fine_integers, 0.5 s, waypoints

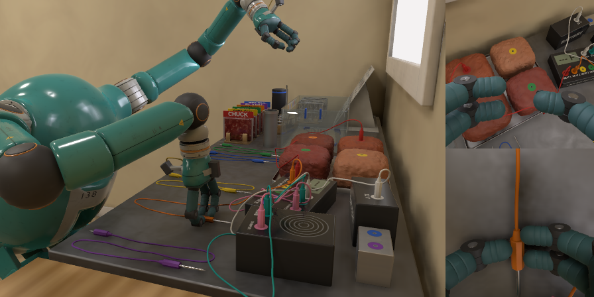R 514 -131 0, 7 6 -100, -2 100 6, 7, tips 0 -15 129, 12 9 131, -12 10 131. L 598 289 349, 66 -35 -67, -47 -88 0, 22, tips 0 20 130, 12 -19 131, -12 -20 131. Base. Camera 803 -780 346, -34 90 -26, 94 35 -1
51352,-13065,11,-333,30664,912,726,0,-1494,12905,1152,863,13073,-1151,1022,13064,59760,28913,34925,26149,-6591,11716,2240,0,2014,12961,1151,-1917,13052,-1152,-1956,13088,0,0,0

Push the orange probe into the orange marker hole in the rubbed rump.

51301,-12898,1409,-330,30664,910,0,0,-21,12008,1151,-269,12369,-1152,-311,12365,59777,28897,34923,26151,-6592,11713,2270,0,2090,13039,1152,-1950,13061,-1152,-1945,13078,29,-18,-2
